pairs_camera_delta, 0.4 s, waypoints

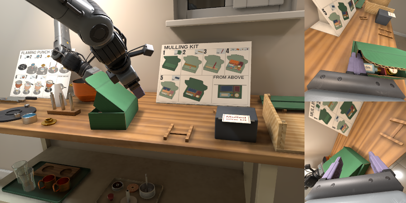R -61 -57 730, 23 36 90, 49 76 -43, 80. L -176 -62 988, 84 54 3, -16 31 -94, 2. Base. Camera 336, -6 -95 -30

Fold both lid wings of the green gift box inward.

R: position x=+2 y=+20 z=+69 rotation rx=+6.1 ry=-22.0 rz=-5.0 | L: position x=+0 y=+0 z=+0 rotation rx=-0.2 ry=-0.3 rz=+0.5 grip=+2 | base forward=+0 left=+0 turn_left=+0.0
